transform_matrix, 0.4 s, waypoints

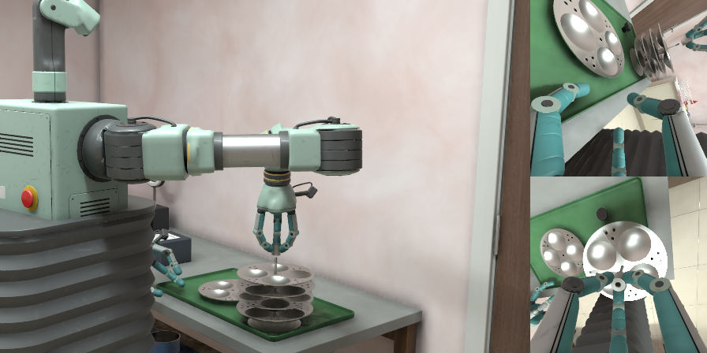R 447 -247 192, 13 9 -99, -82 -54 -16, 15, tips 0 -16 146, 13 7 146, -13 8 146. L 422 54 57, 14 -90 -42, 7 -42 91, 72, tips 0 23 147, 47 -27 147, -48 -27 146. Base. Camera -832 -1182 594, 79 60 -15, 61 -79 2
right matrix: 0.551 -0.824 0.133 0.447 -0.834 -0.544 0.086 -0.247 0.001 -0.159 -0.987 0.192; gripper: 0.015; thumb: 0.000 -0.016 0.146; index: 0.013 0.007 0.146; middle: -0.013 0.008 0.146
left matrix: 0.987 0.072 0.142 0.422 0.159 -0.417 -0.895 0.054 -0.005 0.906 -0.423 0.057; gripper: 0.072; thumb: 0.000 0.023 0.147; index: 0.047 -0.027 0.147; middle: -0.048 -0.027 0.146
base: 0.000 0.000 0.000

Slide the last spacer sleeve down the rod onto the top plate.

right matrix: 0.550 -0.816 0.176 0.448 -0.834 -0.545 0.081 -0.246 0.030 -0.191 -0.981 0.191; gripper: 0.000; thumb: 0.000 -0.005 0.141; index: -0.002 -0.002 0.137; middle: 0.003 0.000 0.137
left matrix: 0.987 0.072 0.142 0.422 0.159 -0.415 -0.896 0.054 -0.005 0.907 -0.421 0.057; index: 0.047 -0.028 0.147; middle: -0.047 -0.028 0.146
